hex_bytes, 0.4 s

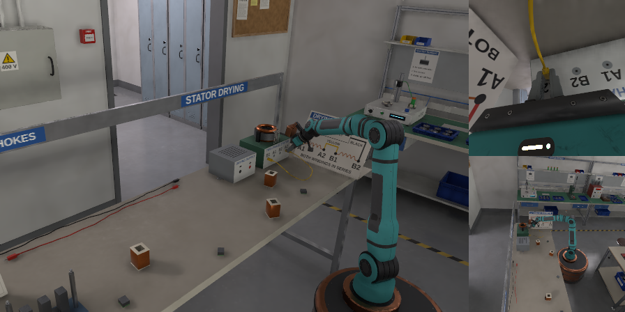R 374 883 2128, -47 79 40, -66 0 -75, 12. Base. Camera 949, 2 40 91, 100 -6 0

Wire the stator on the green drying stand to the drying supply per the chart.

7F58007F7800800800A35800800800
